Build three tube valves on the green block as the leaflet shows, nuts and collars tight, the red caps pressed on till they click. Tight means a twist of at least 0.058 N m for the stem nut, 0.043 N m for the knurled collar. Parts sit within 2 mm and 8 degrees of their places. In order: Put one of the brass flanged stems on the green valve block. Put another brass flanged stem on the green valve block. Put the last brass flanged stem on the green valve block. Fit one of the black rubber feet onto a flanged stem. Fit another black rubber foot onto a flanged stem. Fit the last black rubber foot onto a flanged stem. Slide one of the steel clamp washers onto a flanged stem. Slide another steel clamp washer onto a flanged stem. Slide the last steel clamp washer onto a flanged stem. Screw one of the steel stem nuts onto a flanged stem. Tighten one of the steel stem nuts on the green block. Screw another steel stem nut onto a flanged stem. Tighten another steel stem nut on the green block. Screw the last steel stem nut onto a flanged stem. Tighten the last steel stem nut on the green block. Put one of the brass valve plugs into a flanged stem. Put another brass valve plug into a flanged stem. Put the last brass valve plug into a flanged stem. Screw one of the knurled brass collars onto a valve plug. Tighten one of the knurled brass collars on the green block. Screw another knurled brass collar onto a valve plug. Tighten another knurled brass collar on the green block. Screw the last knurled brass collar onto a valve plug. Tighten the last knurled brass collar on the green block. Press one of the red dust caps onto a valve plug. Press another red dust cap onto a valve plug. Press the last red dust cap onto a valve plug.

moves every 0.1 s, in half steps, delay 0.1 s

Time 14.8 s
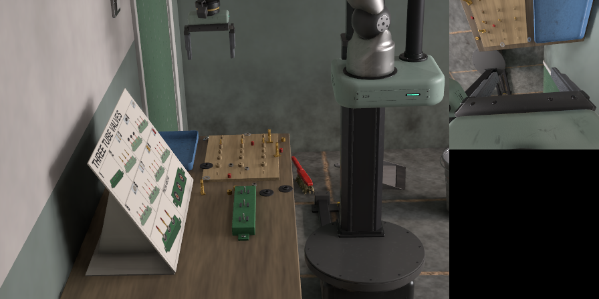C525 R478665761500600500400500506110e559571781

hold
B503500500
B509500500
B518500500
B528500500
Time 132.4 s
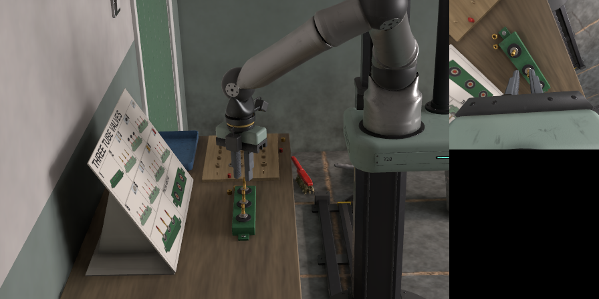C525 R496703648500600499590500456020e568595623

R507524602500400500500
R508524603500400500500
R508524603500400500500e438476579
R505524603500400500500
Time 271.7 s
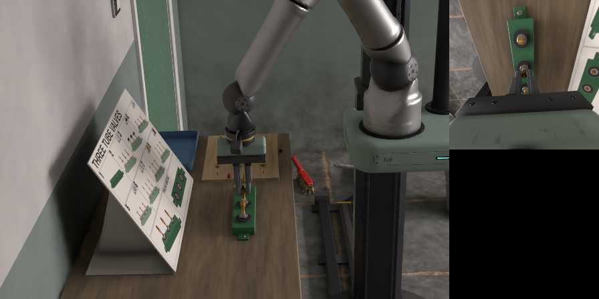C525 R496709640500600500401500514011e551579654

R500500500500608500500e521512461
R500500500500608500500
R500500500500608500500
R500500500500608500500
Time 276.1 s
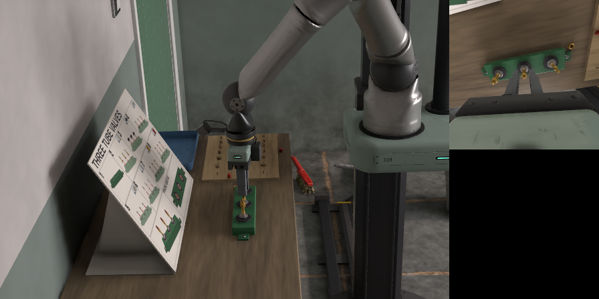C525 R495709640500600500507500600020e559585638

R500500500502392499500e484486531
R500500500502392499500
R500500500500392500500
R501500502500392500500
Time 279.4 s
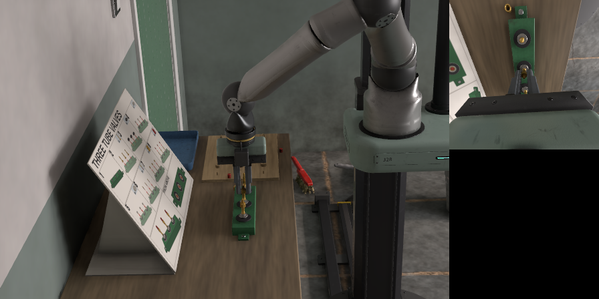C525 R496709640500600500599500487011e567597622

R500502500500606500500e514540465
R500504500500600500500
R500504500500562500500
R501502502500522500500
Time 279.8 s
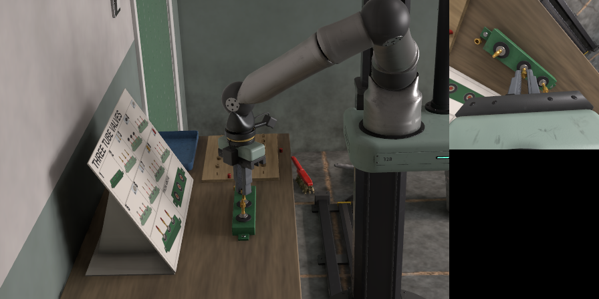C525 R496709639500600500560500420012e570605616

R501502502
hold
hold
R501502502502520499500
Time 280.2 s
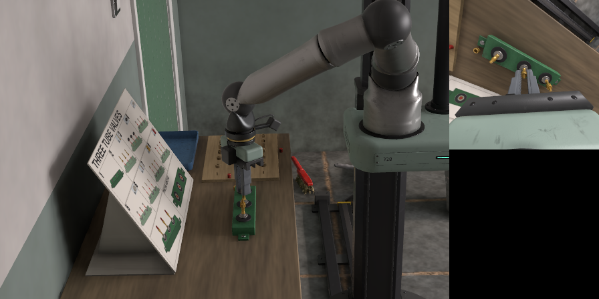C525 R496709640499600500552500415011e571605615

R501502502502538499500
R500502500500526500500
hold
hold
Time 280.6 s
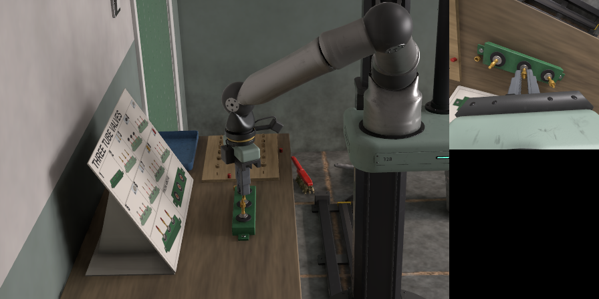C525 R496709640500600500536500407011e571607614

R500502500500500500510
R500502500500500500509
hold
hold
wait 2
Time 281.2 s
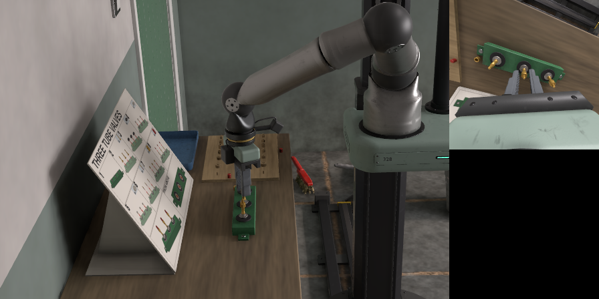C525 R496709640500600500536500407020e571607614

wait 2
R498494501
R499468506499492498500
R498444515496478498500
R494458536488446496500e473448547
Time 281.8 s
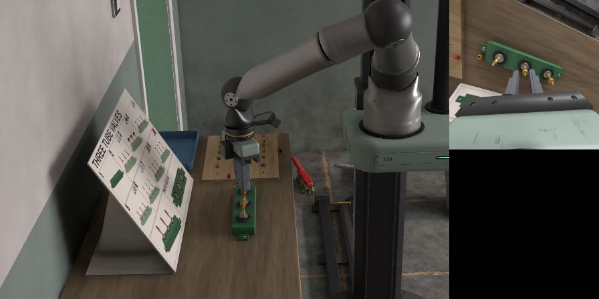C525 R495704640500600499540499409020e571605615

R489486559481416496500e435448566
R486506568476404499500e418454577
R489514568473402503500e413464580
R489518568471402506500e414476582
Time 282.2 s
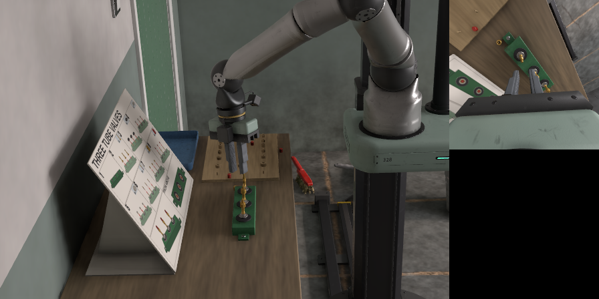C525 R493702653507599486586487451020e560594629

R489518568469402510500e415486583
R487524567469404515500e417498582
R488534564468410517500e417512575
R493548545477440512500
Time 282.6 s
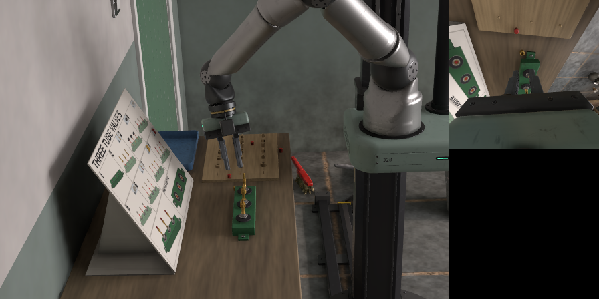C525 R490707668514595471597493525020e541590647

R497554521490472506500
R500534504498490504500
R500510500
R500500500500500500500
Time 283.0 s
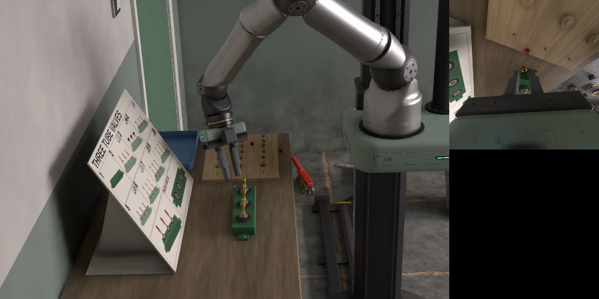C525 R490715673517593466589500545020e529596654

hold
R500504500
R503520493
R506534487
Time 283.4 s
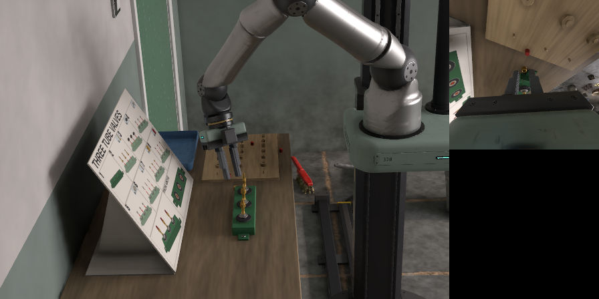C525 R490716672517593466589500545020e529596654

R507530489
R505518492
R501508497
R500502500
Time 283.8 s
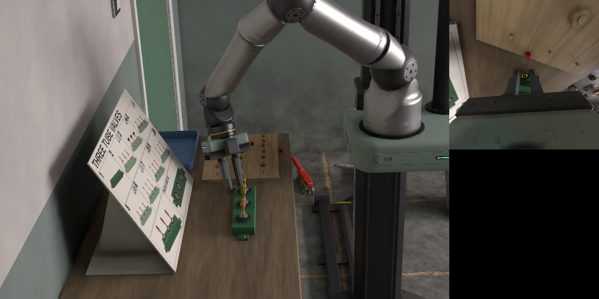C525 R491722670517593466589500545020e527599652

hold
R500500500500500500480
hold
hold
hold
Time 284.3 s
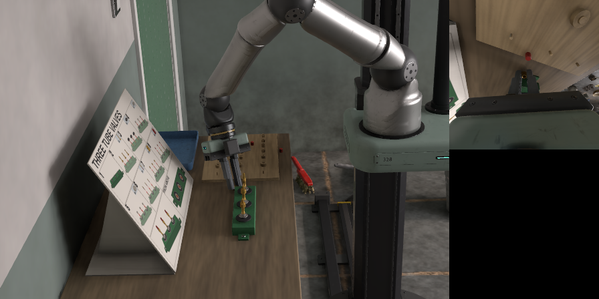C525 R491722670517593466589500545011e527600652

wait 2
R496496500514504500500
R490494499531510500500
R487492499540514501500
R486490500546516502500
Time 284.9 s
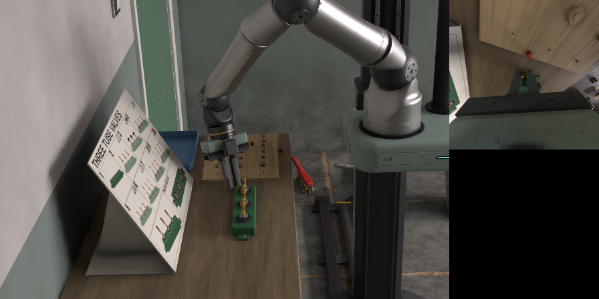C525 R490721670516596476591495541011e531600647

R483488499549516503500e554538410
R483488499550516504500e555554407
R483488499549516507500e554564412
R485490498547516508500
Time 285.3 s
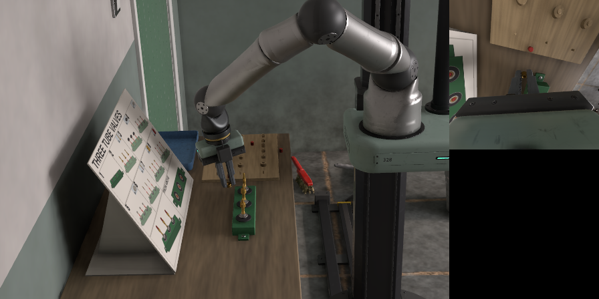C525 R486719670513599510595485526011e542607628

R483490499549514510500
R483488499550514511500
R484488501548514513500
R484490501547514515500
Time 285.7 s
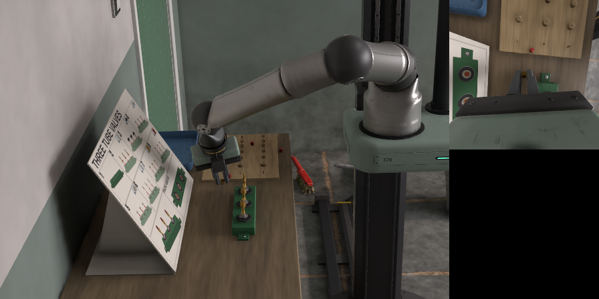C525 R482716670509589544599486508011e553625612

R484492501547512515500
R486496500545510515500
R490520499530508510500
R496540500515504505500
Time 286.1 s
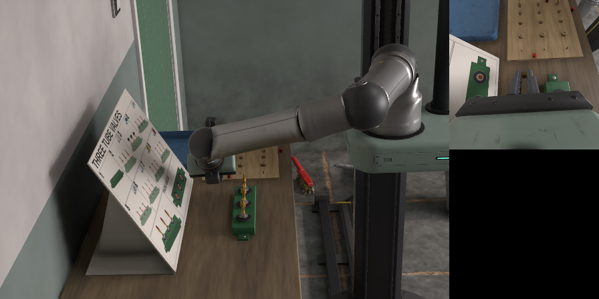C525 R479714670505569572600497496011e559647604

R499536503
R500520500
R500508500
R500502500498500501510
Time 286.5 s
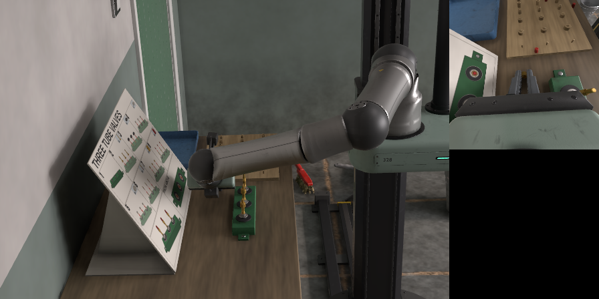C525 R478721670505564577600500494011e559655604

R500502500500500500509
R500500500500500500500
R500500500
hold
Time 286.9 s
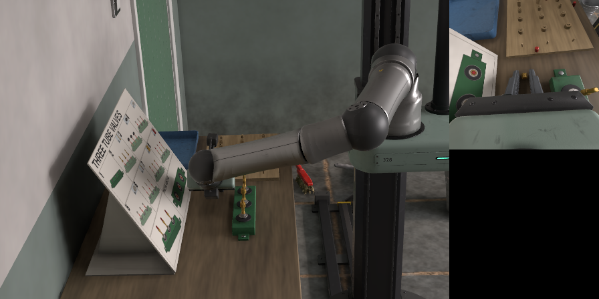C525 R478721670505564577600500494020e559655604

hold
R500490488495492492500e500484500
R499482479487484482500e503458501
R499484487476470473500e489428509
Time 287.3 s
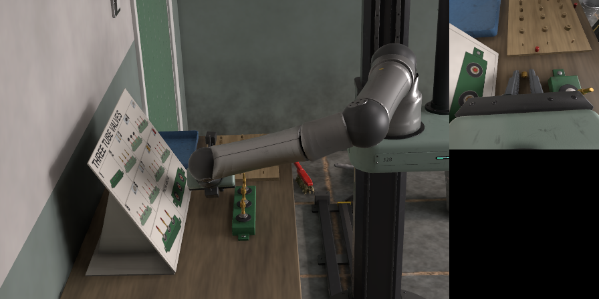C525 R478720668504566575600495498020e559654604

R498492497467456462500e476402522
R500496500461448461500e470386535
R501496502461446461500
R501496502462442465500
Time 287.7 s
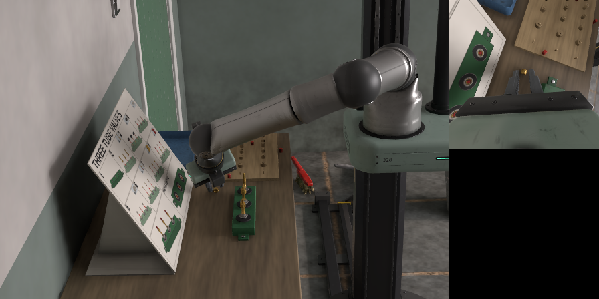C525 R478718667503582557589473536020e555633608

R499498503462440469500
R499498503464438476500
R499498503463436478500
R500498504463436483500
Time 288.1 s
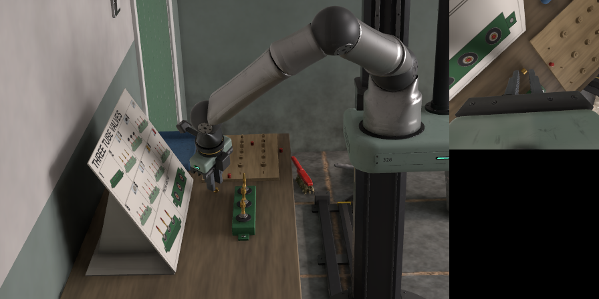C525 R478718668502595532555472579020e546610624

R500498504462434488500
R500498504462432493500
R500498504465432496500e465452609
R500500504465432501500
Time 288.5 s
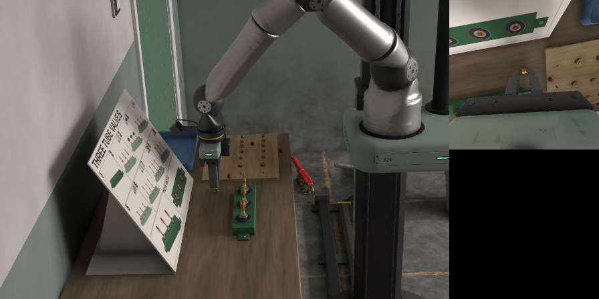C525 R478717669500600505506495600020e537593648

R500500504464432506500
R500498504462432512500
R499498503463432516500
R500500504466434521500
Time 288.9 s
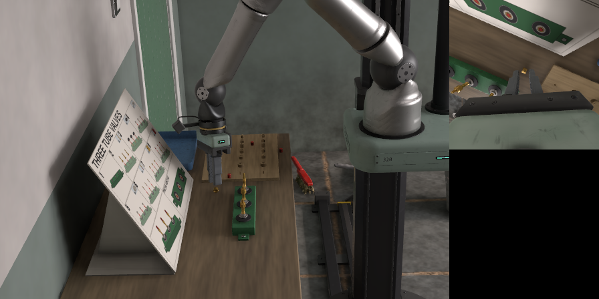C525 R478717669499597477455520587020e531586673

R500500504466436526500
R500500504466438528500e482516599
R500500504465438534500
R500500504465440538500
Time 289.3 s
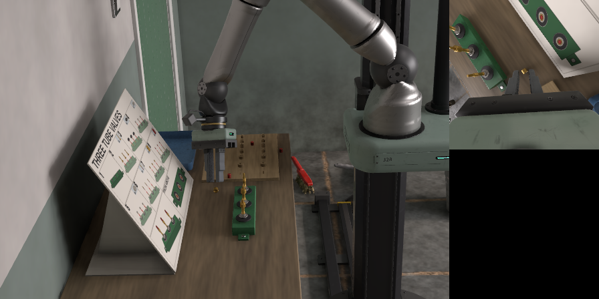C525 R478717670497588452416524549020e526587696

R500498504466446540500
R501500502473456536500
R501500502479468530500
R501500502486484516500
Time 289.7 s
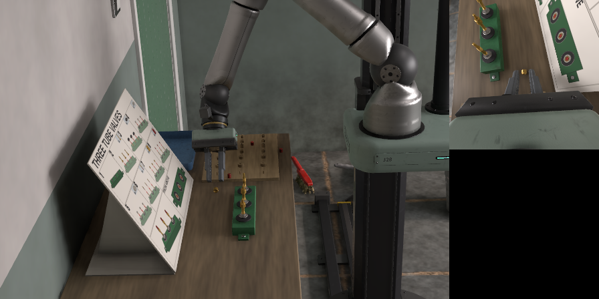C525 R478717671496573432401504510020e524594716

hold
R502502499500500500500
hold
R499502498
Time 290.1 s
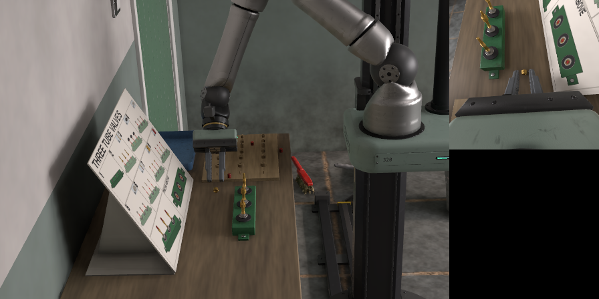C525 R478717671496570429400500505020e523596721

R498512489
R499522479
R499522479
R499514487
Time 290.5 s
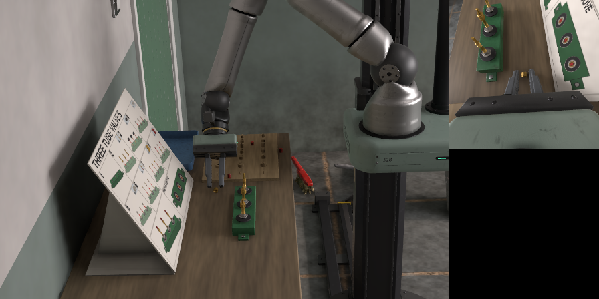C525 R478720668496570429400500505020e521598720

R500506496
hold
hold
R500500500500500500480
hold
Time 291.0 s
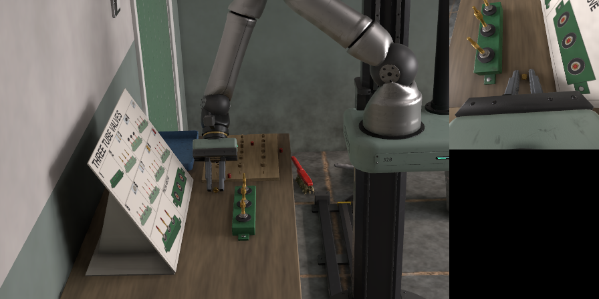C525 R478721667496571429400500505020e520599720

hold
hold
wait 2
R507490496509508480500
R514482492518518461500
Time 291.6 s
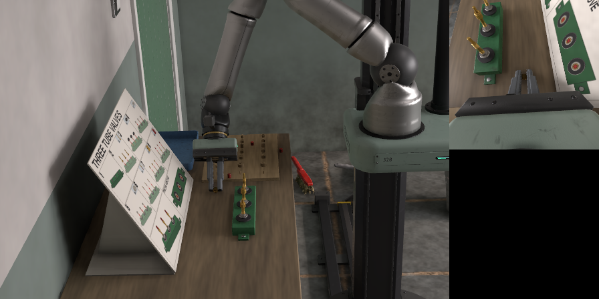C525 R478721667497571430400502506011e520600720

R519476486526524451500
R524472485531528443500
R524470485536532440500
R524470485539534442500
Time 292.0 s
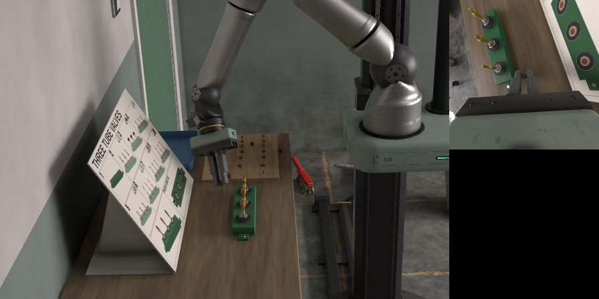C525 R483715664515582444412536530011e522592701

R524470485542536446500
R524470485544536449500
R524472485546534450500
R524472485549534453500
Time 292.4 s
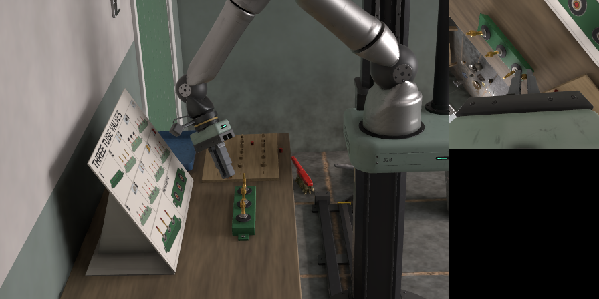C525 R488708661537586465444551565011e525589682

R524472485552536456500
R527470486555536459500
R525472487557532462500
R522474486556530465500
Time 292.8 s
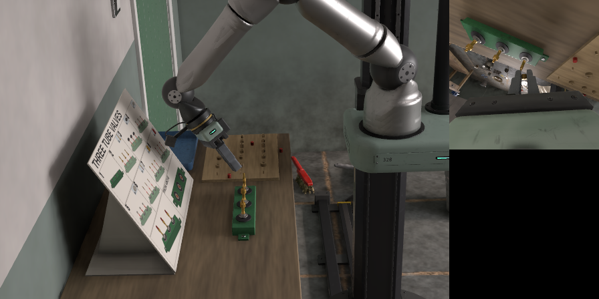C525 R494702658558580487480530593011e526593667

R519488488547524473500
R514502492534516483500
R507504496518508491500
hold
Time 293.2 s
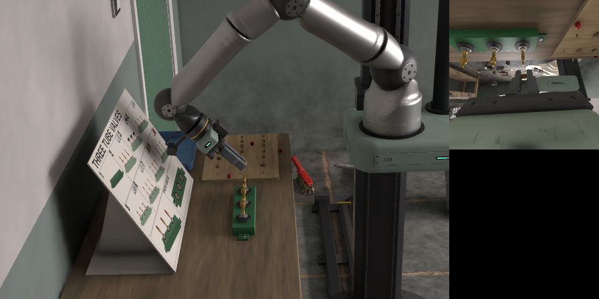C525 R497700656570571501498501600011e525599657

hold
R498522501
R494540501
R494538499501500502500
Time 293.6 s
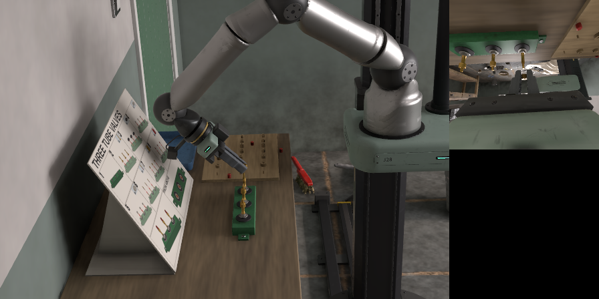C525 R497703656571571501498500600011e524601656

R499524498
R500516500
R498514501
R500512500
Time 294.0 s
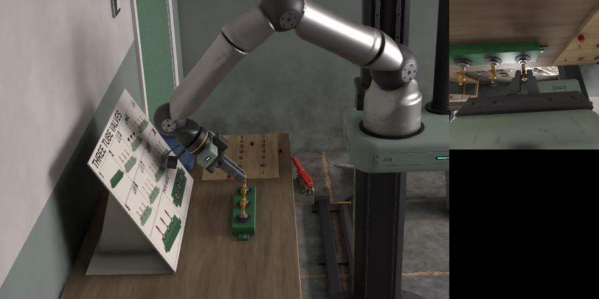C525 R496708656570571502498500600011e522605655

R500516500
hold
R500510500
hold
hold
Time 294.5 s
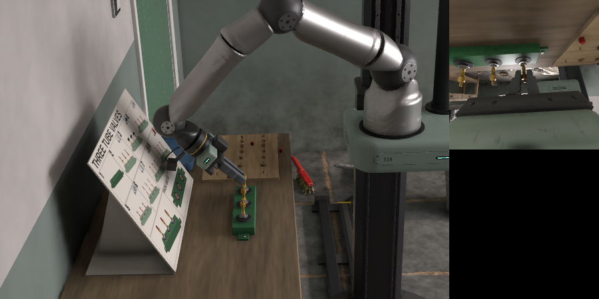C525 R496709656571571502498500600011e521606655

R500490500
R503470501
R506458501
R506462501
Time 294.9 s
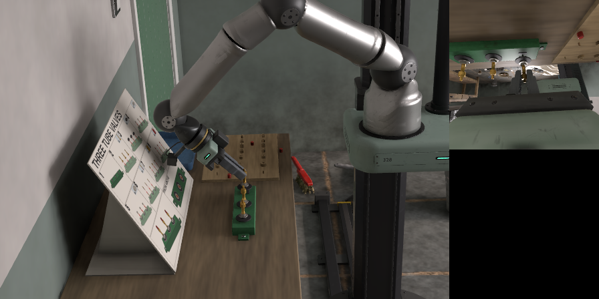C525 R496705656570572501498500600011e522603655

R504478500
hold
hold
hold
R497502499
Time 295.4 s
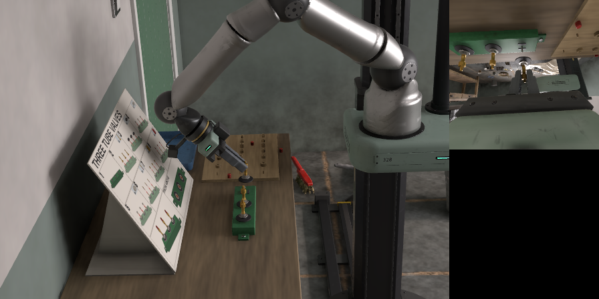C525 R497701656570572502498500600011e525600656

R496506500501500497500
R496508500
R494508499501500497500
R496508498
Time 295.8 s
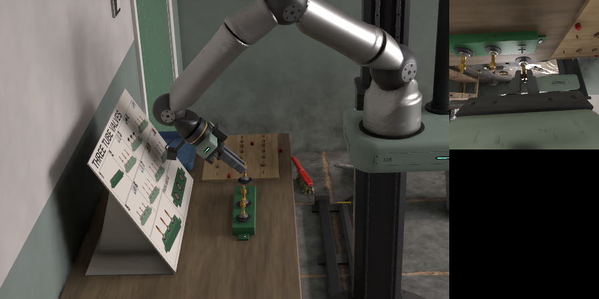C525 R497702656571571502498499600011e524601656

R498510501
R501510502
R500508500
R500508500
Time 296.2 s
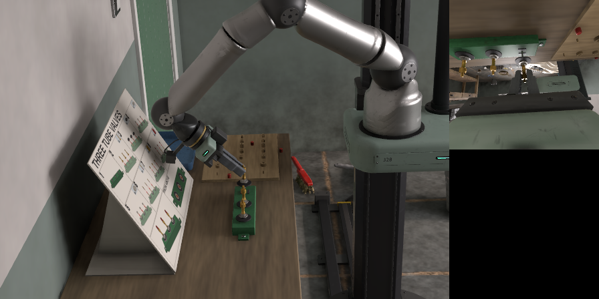C525 R496704656571570502498499600011e522603656

R500508500
R500510500
R500512500
R500512500
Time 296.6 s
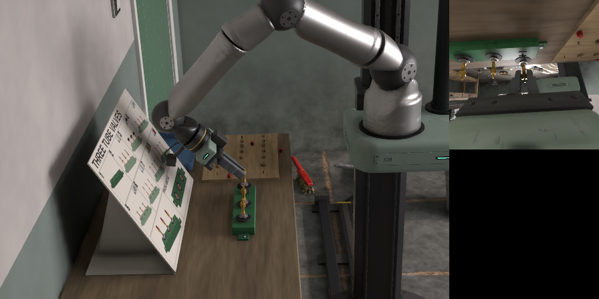C525 R496706656571570502498499600011e522604655

R500510500
R500508500
R500506500
R500506500
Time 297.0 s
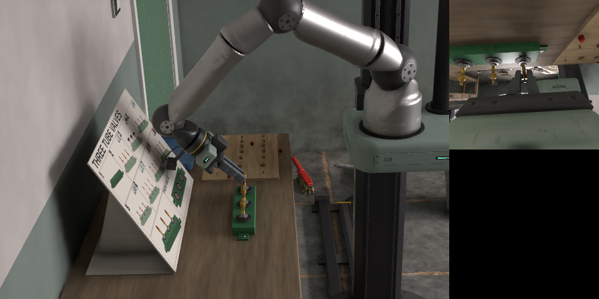C525 R496708656571570502498499600011e521606655

hold
hold
R500502500500500500510
R500502500500500500509
